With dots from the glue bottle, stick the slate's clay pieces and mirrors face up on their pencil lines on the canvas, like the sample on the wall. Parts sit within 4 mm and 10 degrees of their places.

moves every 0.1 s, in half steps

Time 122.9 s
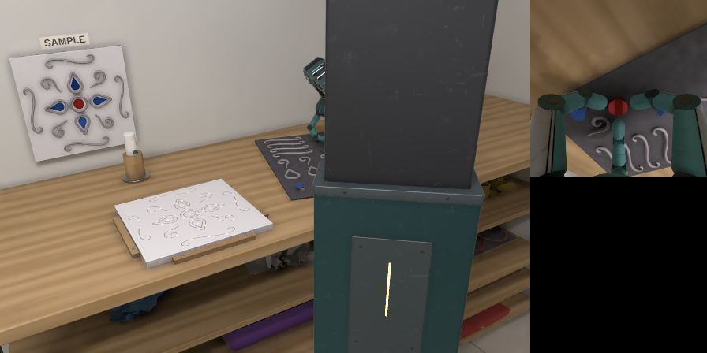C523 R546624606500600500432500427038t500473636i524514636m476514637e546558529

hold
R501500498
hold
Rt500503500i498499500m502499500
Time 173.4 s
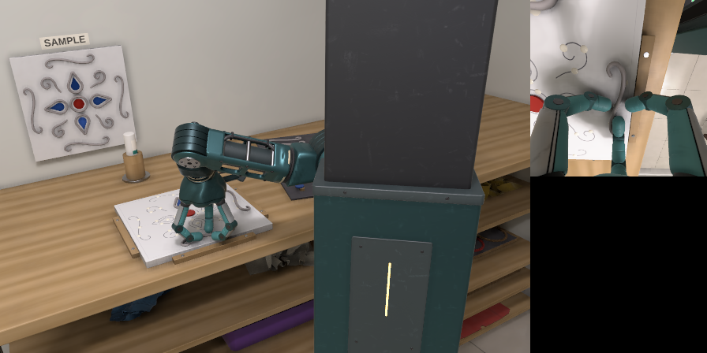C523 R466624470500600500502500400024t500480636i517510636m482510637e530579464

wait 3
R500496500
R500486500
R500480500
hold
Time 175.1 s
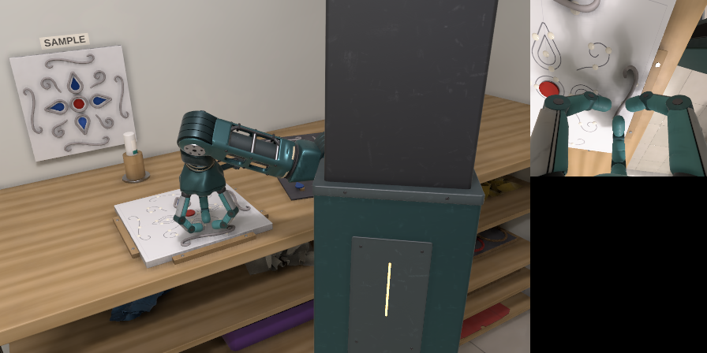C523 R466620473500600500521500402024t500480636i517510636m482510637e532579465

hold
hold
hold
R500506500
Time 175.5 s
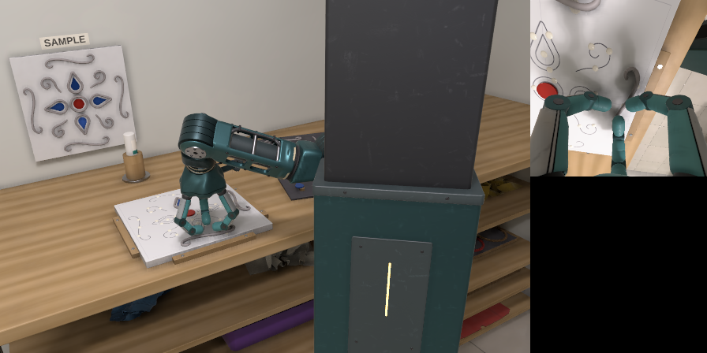C523 R466621473500600500521500402024t500480636i517510636m482510637e533580465

R500512500
R500512500
R500508500
hold
hold
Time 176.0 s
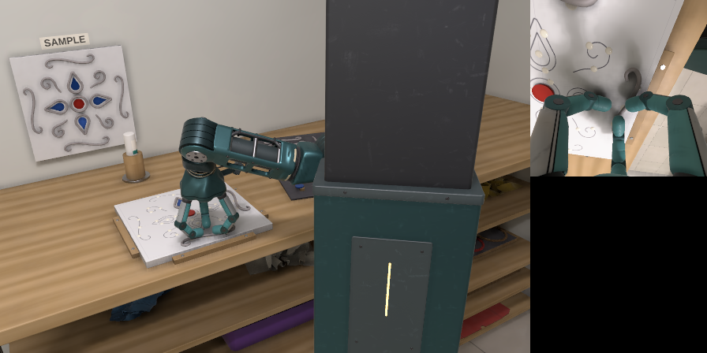C523 R466623473500600500521500402023t500480636i517510636m483510636e533580465

R500504500500500500500i500500501
R500502500
R502500501
R502496501
R500490500
R500486500
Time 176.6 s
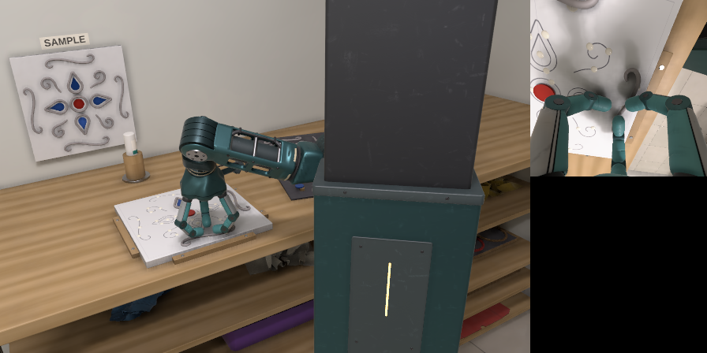C523 R466622473500600500521500402023t500480636i517510637m483510637e533580465

R500488500
hold
hold
hold
R502494494500502500500t500501500i498499499m502499499
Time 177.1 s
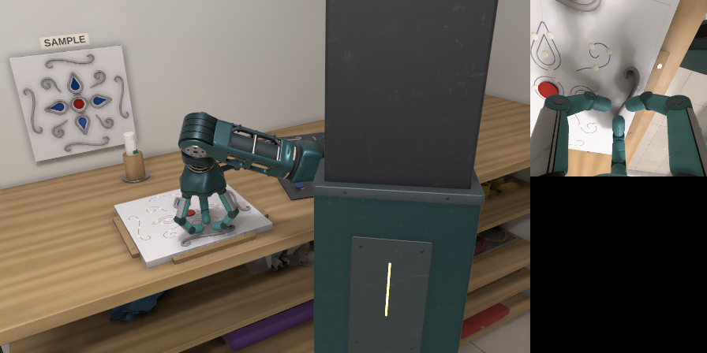C523 R466620473500600500521500402023t500480636i517510637m483510637e533580465

R504490489t500503498i495497497m505497497
R504496487500502500500t500501500i498499499m502499499
R502504488500502500500i501500501m500500501
R502504492500502500500t500500501
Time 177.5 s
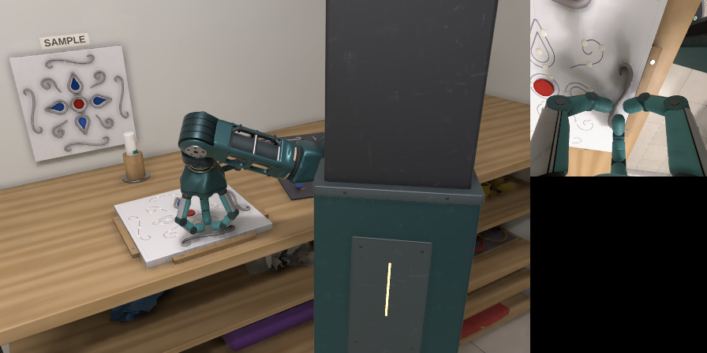C523 R466620470500600500520500402018t500481636i514508636m485508636e533580465

hold
hold
hold
R500512500
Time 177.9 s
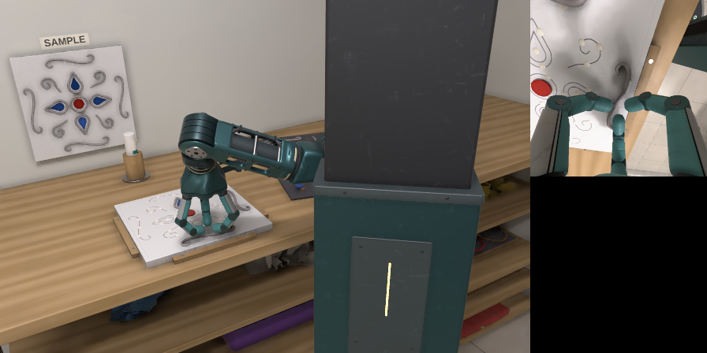C523 R467620470500600500519500402020t500482636i516509637m485509637e533580465

R500522500
R500520500
R500512500
R500506500
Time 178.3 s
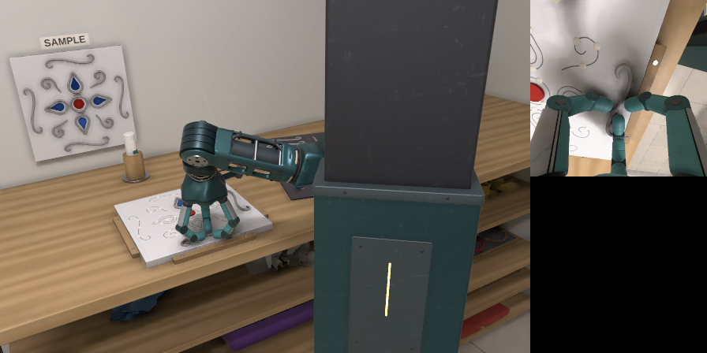C523 R467624470500600500519500402020t500482636i516509637m485509637e533580465

hold
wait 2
Rt500505500i495497500m505497500
hold
Rt500505500
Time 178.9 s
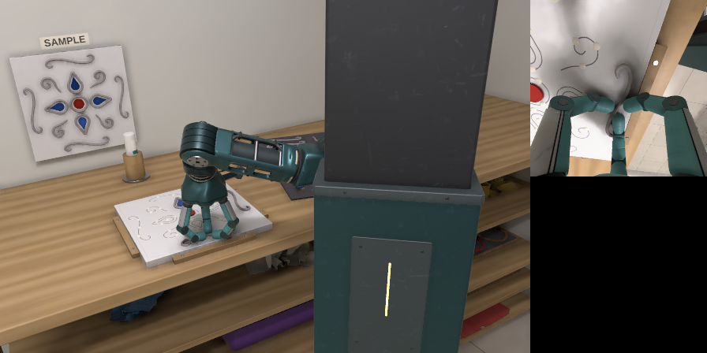C523 R467624470500600500519500402013t500485636i513507637m488507637e534580465

Rt500504500i495497500m505497500
Rt500504500i495497500m505497500
Rt500499500
Ri494497499m506497499
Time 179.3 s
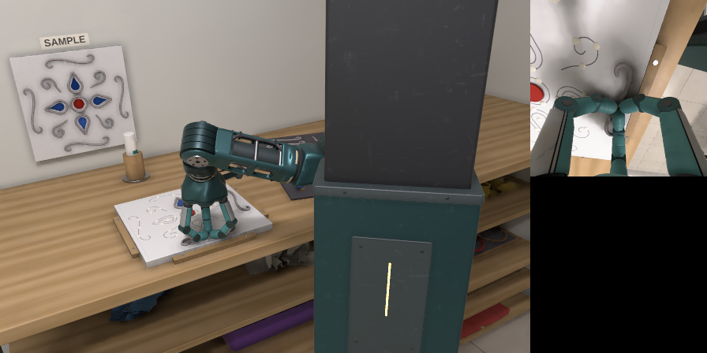C523 R467624470500600500519500402006t500487637i509505638m491505638e533580465

Rt500502498i497498497m503498497
Rt500505497i496497495m504497495
hold
hold
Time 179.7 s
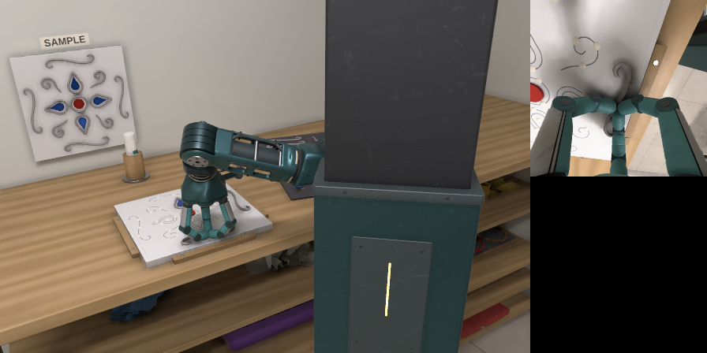C523 R467624470500600500519500402004t500487637i508504637m493504637e534580465

hold
R500496500t500505498
R500492500
hold
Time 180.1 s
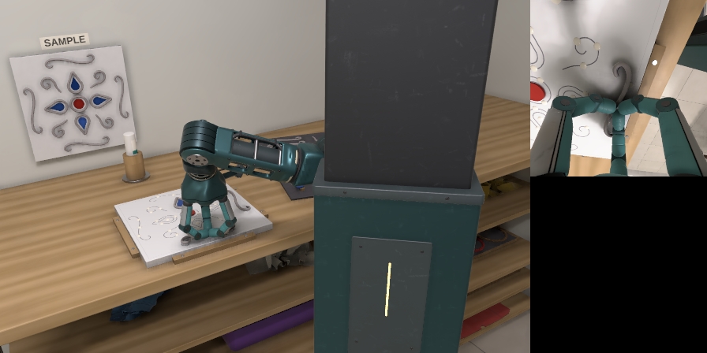C523 R467623470500600500519500402004t500487637i508504637m493504637e533580465

hold
hold
R501500498500504500500
R500500494500506500500
R499502496
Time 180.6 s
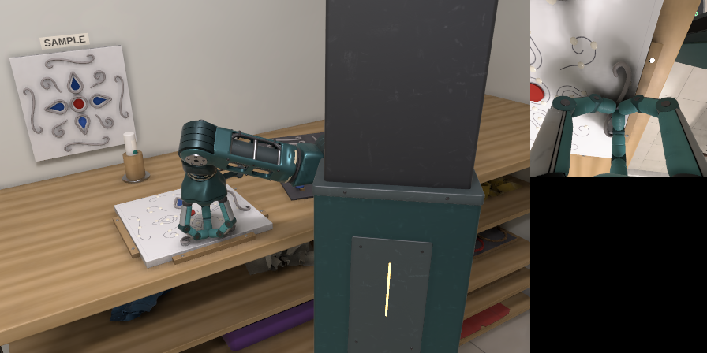C523 R467623469500600500517500401004t500487637i508504637m493504637e533580464

R499504497500502500500
R500506500
R500508500
hold
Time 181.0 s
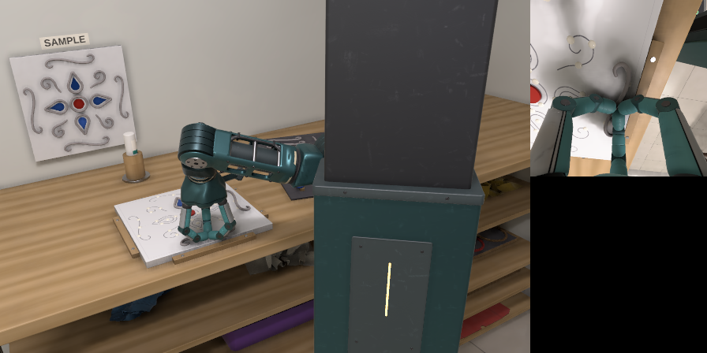C523 R466624469500600500516500401004t500487636i508504637m493504637e533580464

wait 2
Rt500504498i497498497m503498497
Rt500500499i502501498m498501498
Rt500495500i508504500m492504500
Rt500494500i509505500m490506500
Rt500493501i508505501
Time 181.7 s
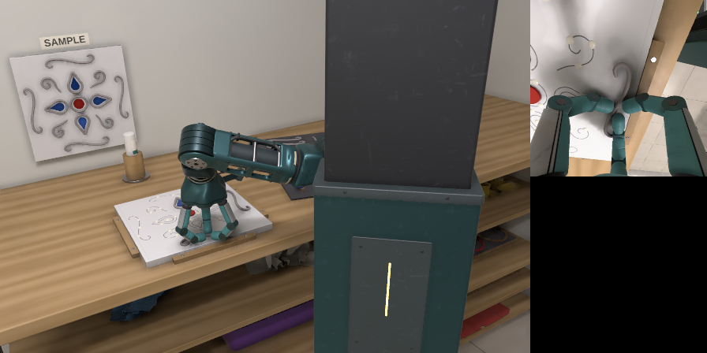C523 R466624469500600500516500401017t500482636i514508636m486508636e533580464

Rt500495501i506503501m494503501
Ri504502501
Rt500498501m497501501
Ri502501501
hold
Rt500501500i501500500
Rt500503499i497498498m503498498
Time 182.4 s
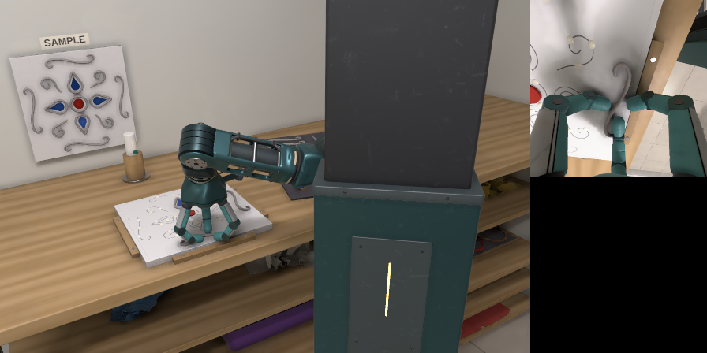C523 R466624469500600500516500401026t500479636i518511636m481511636e533580464

R500494500t500504498i495497497m505497497
R500482500
R500480500t500499501i501501502m499500502
R500490500
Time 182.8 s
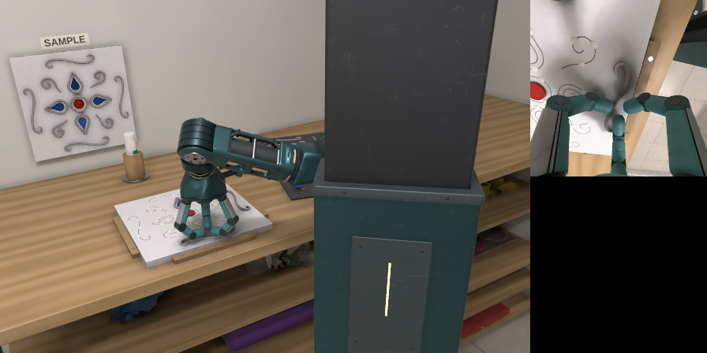C523 R466622469500600500516500401018t500482635i514508634m485508634e532579464

R500496500
hold
hold
R505500512t500501500i498499499m502499499
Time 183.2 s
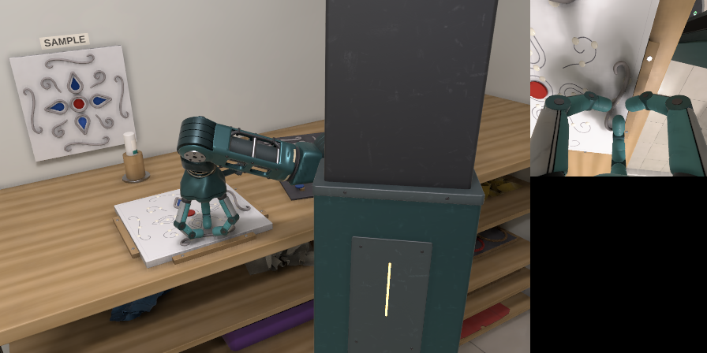C523 R466621469500600500516500401023t500480636i517510637m483510637e532579464

R508498526500502500500t500503498i495497497m505497497
R514496547500506500500t500501500i498499499m502499499
R520494567500510500500i501500501m499500501
R527492591500512500500
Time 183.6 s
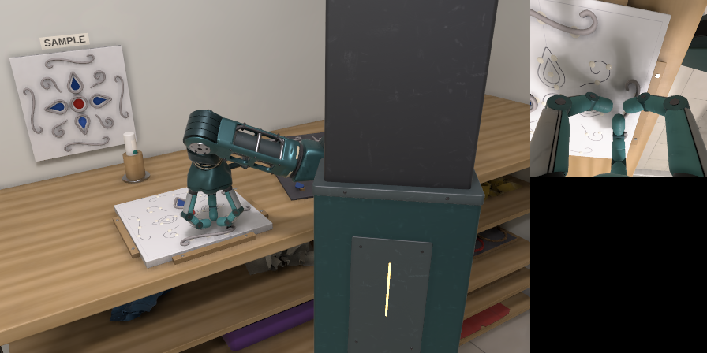C523 R470620479500600500512500401018t500482636i514508635m486508636e535580467

R532492609500514500500
R537494619500518500500
R539496622502518501500
R538498624503516499500
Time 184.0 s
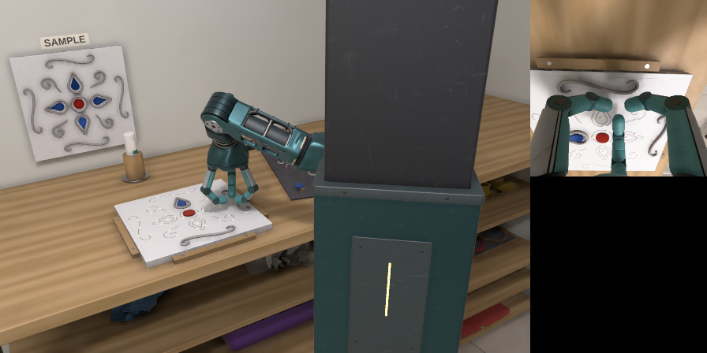C523 R477619504500600499500499400020t500481636i516509637m484509637e539581473

R537498625503516499500
R537498625502516501500
R537500625502514501500
R537500625503510499500
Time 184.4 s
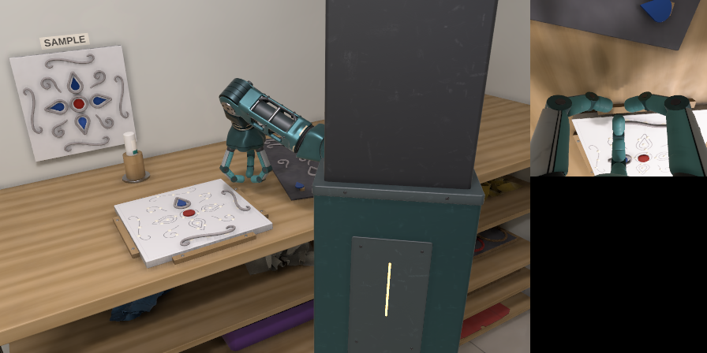C523 R486619531500600499488499401020t500481636i516509637m484509637e538580481

R537500625503508499500
R537500625502506501500
R537500625502504501500
R535500625
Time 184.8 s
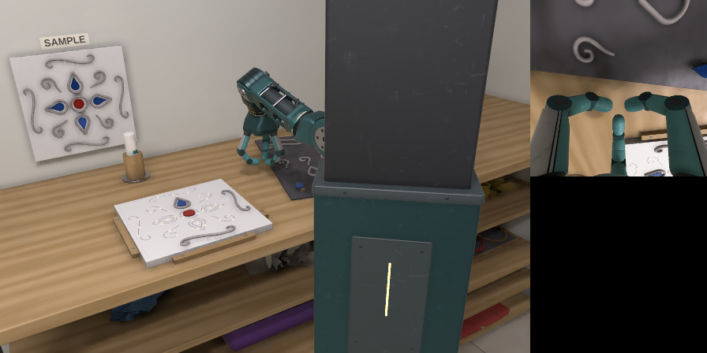C523 R495619558500600499484499401020t500481636i516509637m484509637e535577494

R535498625
R537498625
R538500624502498501500
R535500620502494501500
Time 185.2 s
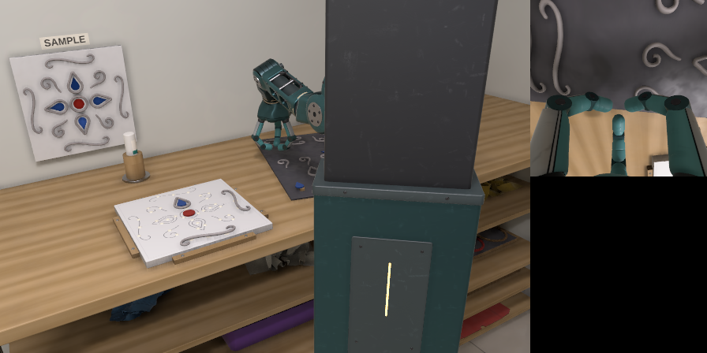C523 R503619585500600499484499401020t500481636i516509637m484509637e534568511

R530500615502494501500
R525504592502494501500
R517510564
R509514537
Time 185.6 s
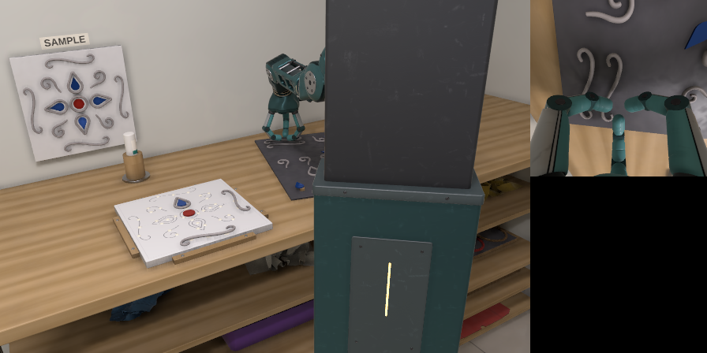C523 R510620605500600499488499401020t500481636i516509637m484509637e533556528

R501514515502498501500
R501510504
hold
hold
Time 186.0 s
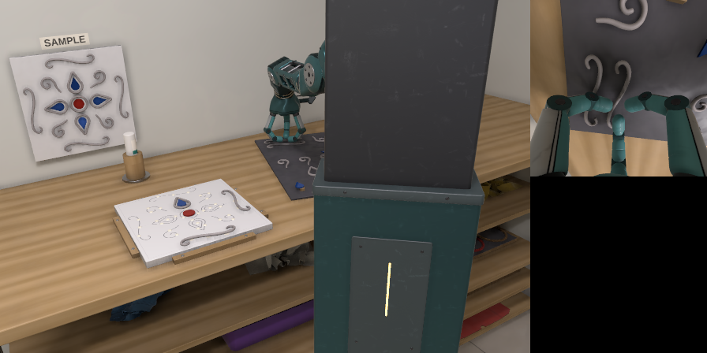C523 R510622607500600500489500401020t500481636i516509637m484509637e533553530

hold
R500512500
R502522501501500498500
R502518501
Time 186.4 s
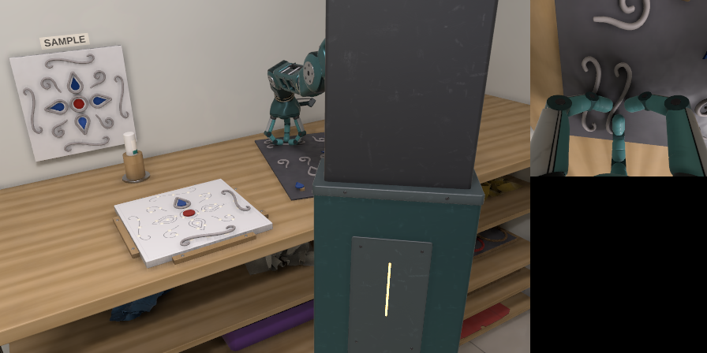C523 R511625607500600500489500401020t500481636i516509637m484509637e533553530

R500512500
hold
hold
hold
Rt500505500i495497500m505497500
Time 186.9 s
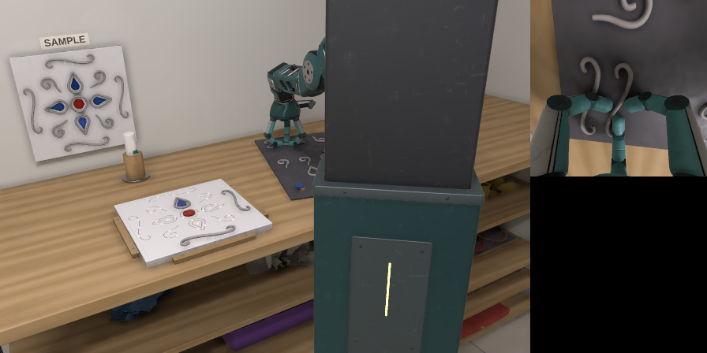C523 R511626607500600500489500401020t500481636i516509637m484509637e533552531

hold
Rt500505500
Rt500504500i495497499m505497499
Rt500504500i495497500m505497500
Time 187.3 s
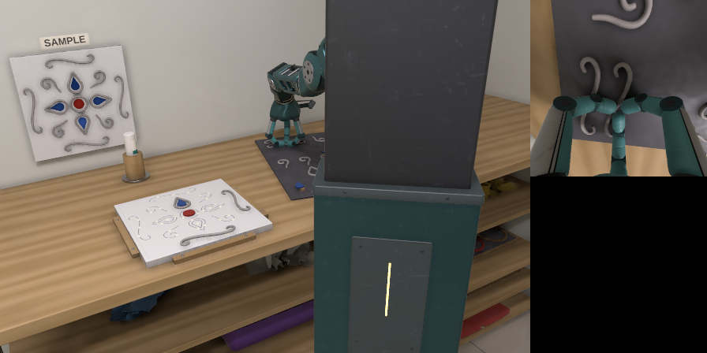C523 R511626607500600500489500401008t500487636i511506637m489506637e533552531

Rt500502500
Rt500499499i495497499m500500499
Rt500502499i498499498m502499498
Rt500504497i496498496m505497496
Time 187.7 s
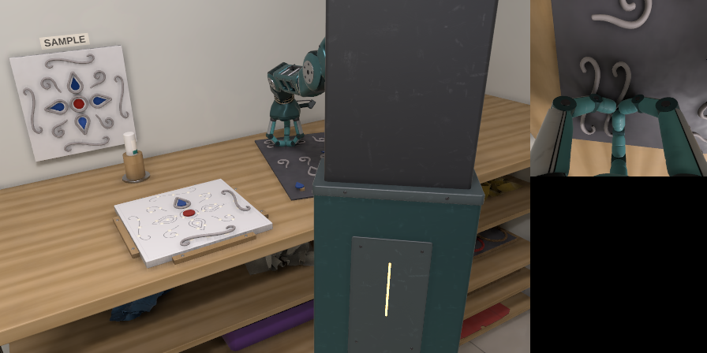C523 R511626607500600500489500401005t500486637i508505638m491505637e533552531

Rt500505497i495497495m506497496
Ri495497496
hold
hold
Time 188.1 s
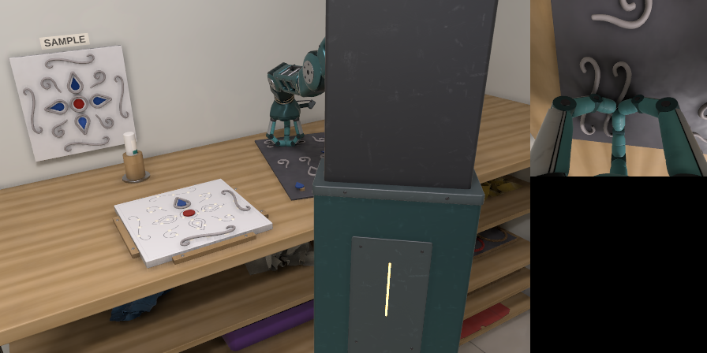C523 R511626607500600500489500401004t500486637i508504637m492505636e533552531

R500490500
R497478497500502500500
R486466485500518500500
R470460469501538503500
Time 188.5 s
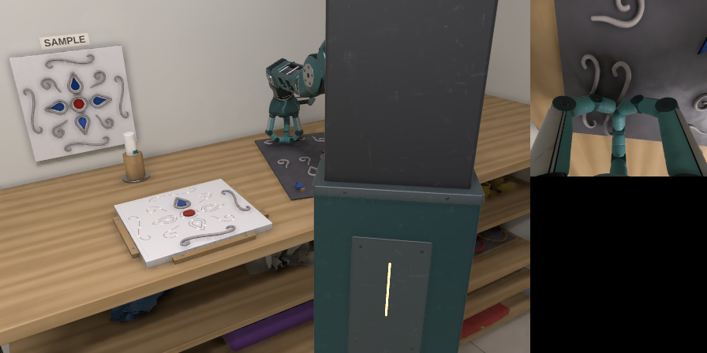C523 R509622606500600500483500401004t500486637i507504637m493504636e532554529

R452466447510560507500
R442472433518576514500i497498497m503498498
R440474426524582524500
R439472423528582536500
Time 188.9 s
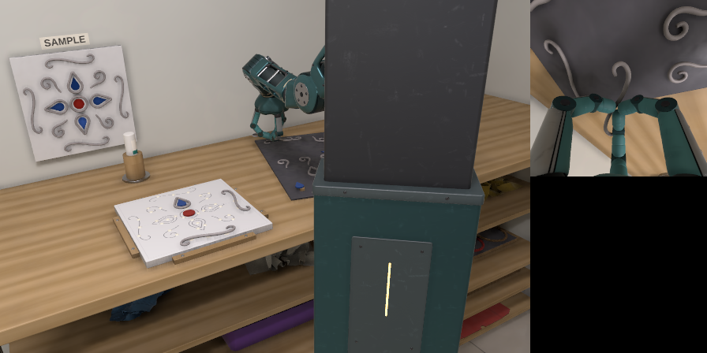C523 R497615593492599515436506423004t500486637i507504637m493504636e527562516

R439476422523582545500m504498497
R441478422517580552500
R441480422506578559500
R440482420498572565500
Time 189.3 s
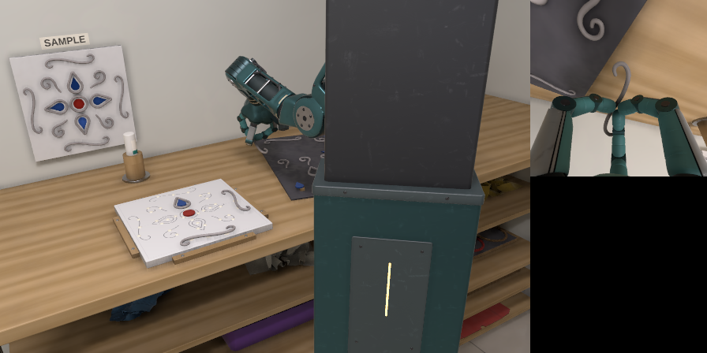C523 R484609577472588540405482474004t500486637i507504636m493504636e527570503

R442484420491566568500
R444488419483564572500
R445490417473560571500
R443492415461556569500
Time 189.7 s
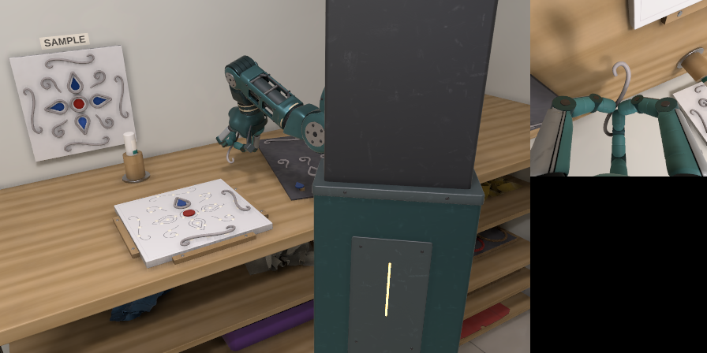C523 R471606560453572550426436522004t500486637i507504636m493504636e531576493

R443496416449554561500
R442502414437554551500
R443506415429554538500
R445510415424556526500
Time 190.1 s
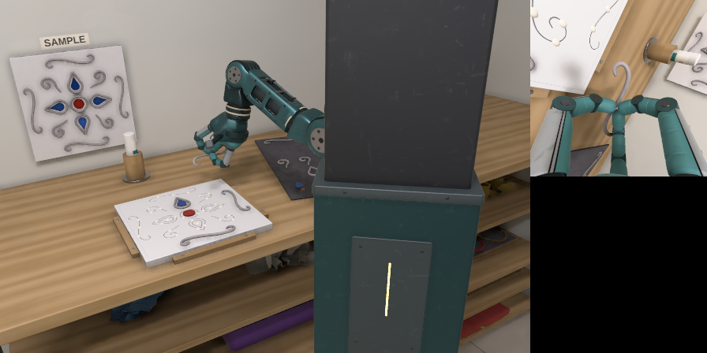C523 R459606541445572542472437572004t500486637i507504636m493504636e533577491

R445512415424558513500
R447514416427560504500
R447516416432566497500
R448518414438570491500
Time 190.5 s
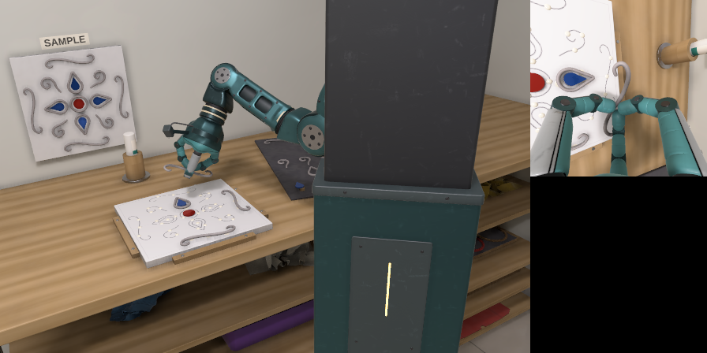C523 R448610523457587523516482597004t500486637i507504636m493504636e527575491

R450520413444572484500
R452522415452574478500
R453524418461574471500
R457522419470572469500
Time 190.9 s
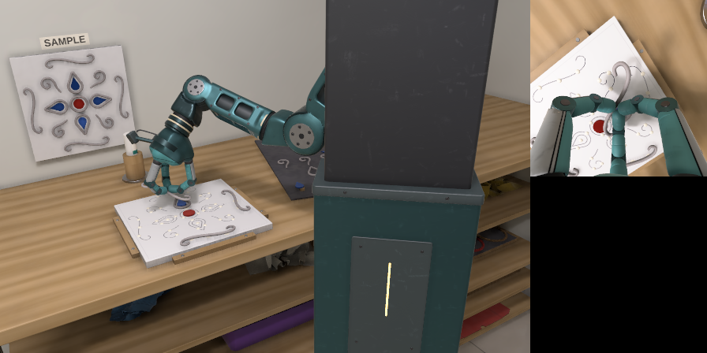C523 R438615504482598507565507576004t500486637i507504636m493504636e519572487

R459520418479572472500
R464520421488572477500
R470516431494562487500
R478512445498548499500
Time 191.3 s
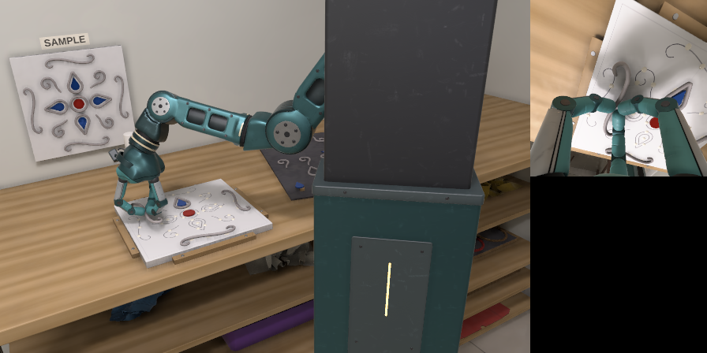C523 R430619488501600500594499533004t500486637i507504636m493504636e511569480

R487514462499532502500
R494516479499518502500
R496510492499508502500
hold
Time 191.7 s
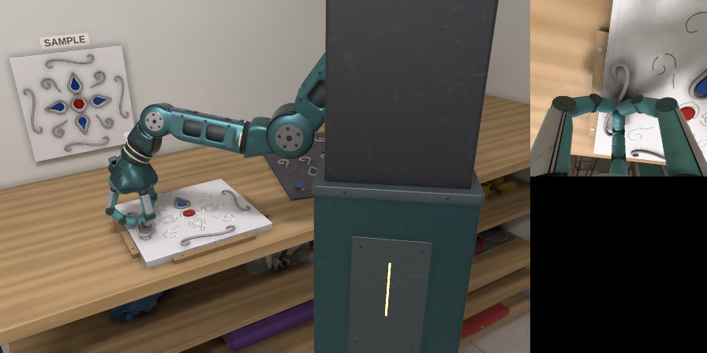C523 R428622482500600500599500517004t500486637i507504636m493504636e511569476

hold
hold
R502504501
R504510501501502498500
R502512501
